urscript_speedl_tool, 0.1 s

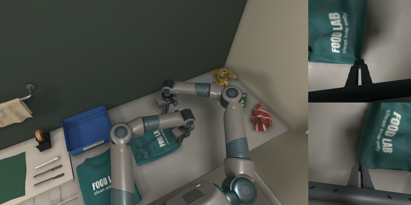R 35 1052 712, -8 100 -3, -91 -8 -41, 8. L 118 1052 501, -7 100 -3, 84 8 54, 8. Base. Camera 1119, -3 79 61, 100 4 0

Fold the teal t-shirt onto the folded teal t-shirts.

speedl(in_tool([-0.003, 0.076, -0.096, 0.07, 0.04, 0.01]), a=5) # right
rq_move(242) # right
speedl(in_tool([0.009, -0.078, -0.095, -0.07, -0.03, 0.00]), a=5) # left
rq_move(241) # left
set_base([0.000, 0.000, 0.00])
